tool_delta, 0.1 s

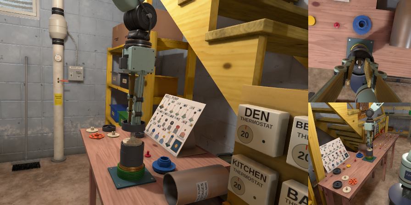R -60 164 681, -1 100 0, 40 0 -92, 29. Camera 386, 1 15 99, 100 -7 0

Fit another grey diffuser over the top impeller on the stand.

R500500532500501500491
